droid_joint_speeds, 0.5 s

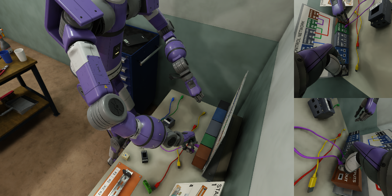R joints 76 32 -109 71 49 3 -28, 523 -79 733, 58 2 -82, 1 100 3, 1, tips 16 36 124, 16 59 125, 6 45 63, -11 43 56. L joints 27 49 -48 110 -3 -42 9, 437 212 788, 43 38 -82, -66 75 0, 7, tips 15 -31 124, 15 -62 125, 6 -43 74, -10 -40 66. Torso joints 487. Base. Camera 562 -591 1526, -36 62 -70, 85 52 2

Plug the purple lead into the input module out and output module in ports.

[0.15, -0.08, -0.23, -0.11, 0.05, 0.12, 0.15, 1.00, 0.006, 0.040, -0.024, 0.010, -0.041, -0.027, 0.000, 0.000, 0.000, 0.000, 0.000, 0.002, 0.01, 0.00, 0.00, -0.01, 0.01, 0.00, 0.00, 0.93, 0.000, 0.000, 0.000, 0.000, 0.000, 0.000, 0.000, 0.000, 0.000, 0.000, 0.000, 0.000, 0.000, -0.001, 0.000, 0.000]
